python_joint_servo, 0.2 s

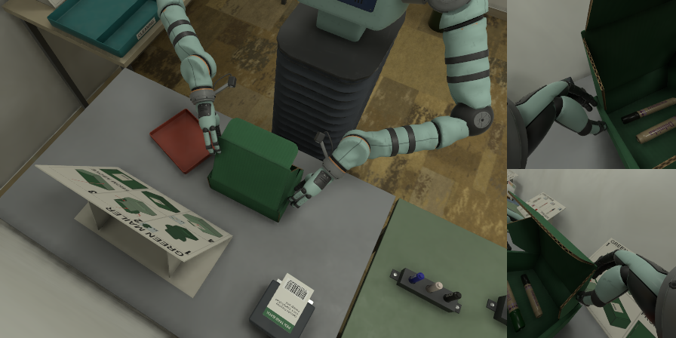R joints 43 55 -57 106 34 -28 63, 521 -107 170, 25 42 -87, 81 40 42, 36, tips 12 15 104, 18 64 105, 4 64 105. L joints 30 44 -51 102 16 -44 98, 508 121 86, 24 -47 -85, -97 -7 -23, 30, tips 12 -17 105, 18 -60 106, 4 -60 105. Torso joints 299. Base. Camera 891 225 983, -39 -24 -89, -51 86 -1
right.servo_j([0.753, 0.956, -0.992, 1.849, 0.585, -0.485, 1.101])
right.gripper.move(0.036)
right.move_thumb(0.012, 0.015, 0.104)
right.move_index(0.018, 0.064, 0.105)
right.move_middle(0.004, 0.064, 0.105)
left.servo_j([0.523, 0.769, -0.897, 1.781, 0.286, -0.772, 1.719])
left.gripper.move(0.030)
left.move_thumb(0.012, -0.017, 0.105)
left.move_index(0.018, -0.060, 0.106)
left.move_middle(0.004, -0.060, 0.105)
torso.move(0.299)
base.move(0.000, 0.000, 0.000)

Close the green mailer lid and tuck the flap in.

right.servo_j([0.718, 0.919, -0.968, 1.862, 0.544, -0.519, 1.115])
left.servo_j([0.523, 0.769, -0.897, 1.781, 0.285, -0.771, 1.719])
left.gripper.move(0.031)
left.move_thumb(0.013, -0.018, 0.105)
